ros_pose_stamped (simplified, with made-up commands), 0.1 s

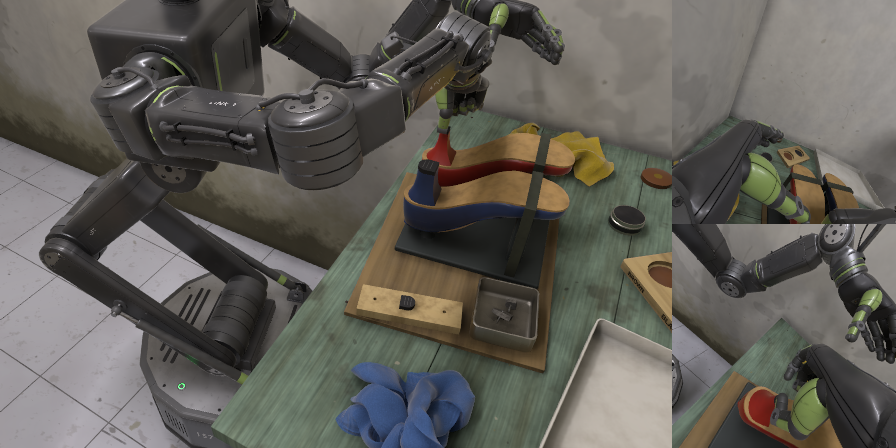R 467 28 960, 0 -1 -100, 14 99 -1, 10, tips 17 29 105, 18 65 108, 6 43 74, -10 40 66, -21 39 59. L 575 121 1065, 18 -90 -40, -98 -14 -13, 96, tips 15 12 123, 21 -106 124, 4 -106 125, -13 -107 122, -28 -104 102. Base. Camera 455 -810 1474, -16 72 -68, 98 22 0
right_pose: {position: {x: 0.4671, y: 0.0285, z: 0.9596}, orientation: {x: 0.072, y: 0.997, z: -0.007, w: 0.001}}
right_gripper: {position: 0.0097}
right_thumb: {thumb_x: 0.0172, thumb_y: 0.0294, thumb_z: 0.1054}
right_index: {index_x: 0.0179, index_y: 0.0651, index_z: 0.1077}
right_middle: {middle_x: 0.0065, middle_y: 0.0431, middle_z: 0.0740}
right_ring: {ring_x: -0.0096, ring_y: 0.0400, ring_z: 0.0663}
right_little: {little_x: -0.0209, little_y: 0.0387, little_z: 0.0595}
left_pose: {position: {x: 0.5749, y: 0.1206, z: 1.0648}, orientation: {x: 0.608, y: -0.575, z: 0.447, w: 0.315}}
left_gripper: {position: 0.0960}
left_thumb: {thumb_x: 0.0151, thumb_y: 0.0120, thumb_z: 0.1231}
left_index: {index_x: 0.0211, index_y: -0.1056, index_z: 0.1242}
left_middle: {middle_x: 0.0039, middle_y: -0.1062, middle_z: 0.1253}
left_ring: {ring_x: -0.0126, ring_y: -0.1069, ring_z: 0.1215}
left_little: {little_x: -0.0281, little_y: -0.1044, little_z: 0.1022}
base: {forward: 0.0000, left: 0.0000, turn_left: 0.000}

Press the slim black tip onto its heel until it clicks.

right_pose: {position: {x: 0.4667, y: 0.0281, z: 0.9451}, orientation: {x: 0.070, y: 0.997, z: -0.006, w: -0.004}}
right_gripper: {position: 0.0152}
right_thumb: {thumb_x: 0.0183, thumb_y: 0.0239, thumb_z: 0.1122}
right_index: {index_x: 0.0183, index_y: 0.0645, index_z: 0.1076}
right_middle: {middle_x: 0.0065, middle_y: 0.0431, middle_z: 0.0742}
right_ring: {ring_x: -0.0096, ring_y: 0.0400, ring_z: 0.0659}
right_little: {little_x: -0.0206, little_y: 0.0388, little_z: 0.0595}
left_pose: {position: {x: 0.5758, y: 0.1209, z: 1.0644}, orientation: {x: 0.608, y: -0.575, z: 0.448, w: 0.316}}
base: {forward: 0.0000, left: 0.0001, turn_left: 0.000}
